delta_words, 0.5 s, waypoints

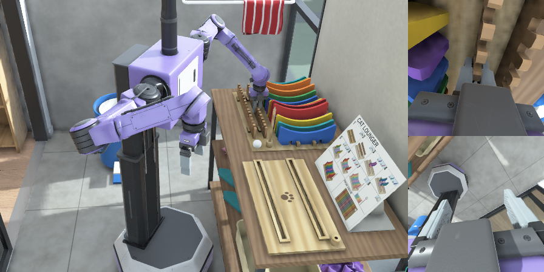R -5 825 1008, 0 100 0, -37 0 -93, 94. L 322 1201 1911, 0 100 0, -99 0 -12, 15. Base. Camera 1244, 2 59 81, 100 -4 0

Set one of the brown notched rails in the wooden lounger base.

R right 0 L up 42 close 8
